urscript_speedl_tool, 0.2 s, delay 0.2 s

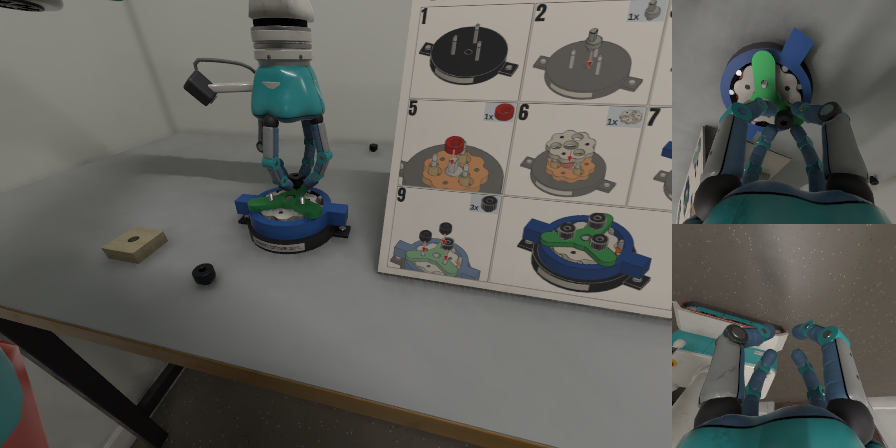R 209 568 -512, -1 100 -1, -87 -1 -49, 30, tips 0 -22 123, 21 0 123, 0 22 123, -21 0 123. L -54 133 308, 0 100 1, -90 -1 43, 26, tips 0 20 123, 20 0 123, 0 -20 123, -20 0 123. Base. Head 34 34. Camera 1019, 0 57 82, 100 0 0

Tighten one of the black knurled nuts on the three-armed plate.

speedl(in_tool([0.000, 0.000, 0.000, 0.00, 0.00, 0.00]), a=5) # right
rq_move(194) # right
set_thumb([0.000, 0.000, 0.000]) # right
set_index([0.000, 0.000, 0.000]) # right
set_middle([0.000, 0.000, 0.000]) # right
set_ring([0.000, 0.000, 0.000]) # right
speedl(in_tool([0.000, 0.000, 0.000, 0.00, 0.00, 0.00]), a=5) # left
rq_move(251) # left
set_thumb([0.000, -0.016, 0.000]) # left
set_index([-0.012, 0.000, 0.000]) # left
set_middle([0.000, 0.012, 0.001]) # left
set_ring([0.014, 0.000, 0.001]) # left
set_base([0.000, 0.000, 0.00])
set_head([0.00, 0.00])
